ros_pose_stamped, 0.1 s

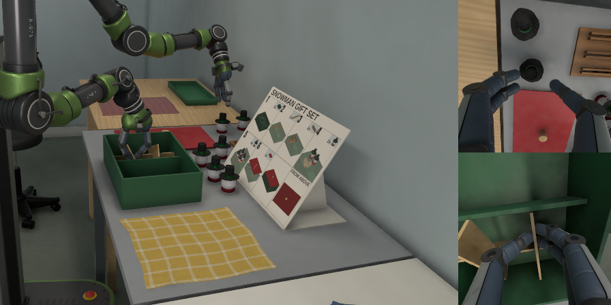R 300 49 54, -10 -2 -100, -98 -19 10, 0, tips 0 -8 144, 12 7 146, -12 8 146. L 632 426 132, 14 3 -99, 21 -98 0, 45, tips 0 32 146, 12 -30 147, -12 -30 147. Base. Camera 324 -1352 636, 18 91 -37, 98 -16 8
right_pose: {position: {x: 0.2995, y: 0.0494, z: 0.0540}, orientation: {x: 0.770, y: -0.636, z: -0.029, w: 0.039}}
right_gripper: {position: 0.0000}
right_thumb: {thumb_x: 0.0000, thumb_y: -0.0081, thumb_z: 0.1443}
right_index: {index_x: 0.0115, index_y: 0.0068, index_z: 0.1464}
right_middle: {middle_x: -0.0115, middle_y: 0.0076, middle_z: 0.1460}
left_pose: {position: {x: 0.6320, y: 0.4256, z: 0.1317}, orientation: {x: -0.992, y: -0.104, z: -0.069, w: 0.006}}
left_gripper: {position: 0.0445}
left_thumb: {thumb_x: 0.0000, thumb_y: 0.0317, thumb_z: 0.1457}
left_index: {index_x: 0.0115, index_y: -0.0299, index_z: 0.1469}
left_middle: {middle_x: -0.0115, middle_y: -0.0299, middle_z: 0.1469}
base: {forward: 0.0000, left: 0.0000, turn_left: 0.000}

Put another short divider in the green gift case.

right_pose: {position: {x: 0.3002, y: 0.0493, z: 0.0405}, orientation: {x: 0.770, y: -0.636, z: -0.029, w: 0.039}}
right_gripper: {position: 0.0004}
right_thumb: {thumb_x: 0.0000, thumb_y: 0.0069, thumb_z: 0.1373}
right_index: {index_x: 0.0115, index_y: -0.0091, index_z: 0.1385}
right_middle: {middle_x: -0.0115, middle_y: -0.0052, middle_z: 0.1400}
left_pose: {position: {x: 0.6319, y: 0.4257, z: 0.1316}, orientation: {x: -0.992, y: -0.104, z: -0.069, w: 0.005}}
left_gripper: {position: 0.0447}
left_thumb: {thumb_x: 0.0000, thumb_y: 0.0317, thumb_z: 0.1459}
left_index: {index_x: 0.0115, index_y: -0.0303, index_z: 0.1472}
left_middle: {middle_x: -0.0115, middle_y: -0.0303, middle_z: 0.1472}
base: {forward: -0.0001, left: 0.0001, turn_left: 0.000}
